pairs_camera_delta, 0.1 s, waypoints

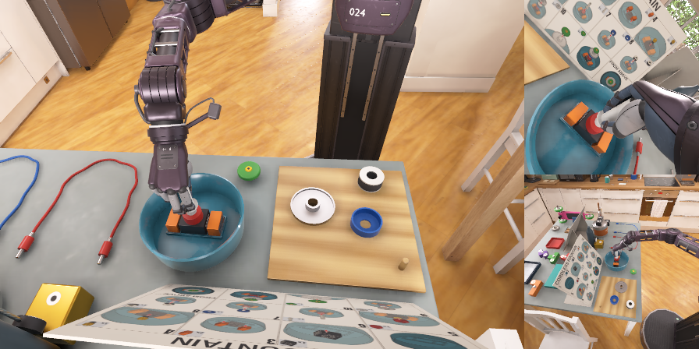R -134 49 595, 6 67 74, 2 74 -67, 11, tips 11 26 104, 20 49 104, 5 50 104, -9 36 47, -18 35 42. Base. Camera 1433, -6 -64 -76

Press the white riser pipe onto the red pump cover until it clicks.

position x=-1 y=-1 z=+1 rotation rx=+1.7 ry=-0.6 rz=-0.5 grip=-11 thumb thumb_x=+3 thumb_y=+18 thumb_z=-6 index index_x=-1 index_y=-8 index_z=-2 middle middle_x=+0 middle_y=-7 middle_z=-2 ring ring_x=+0 ring_y=+0 ring_z=+0 little little_x=+1 little_y=-1 little_z=+1 | base forward=+0 left=+0 turn_left=+0.0
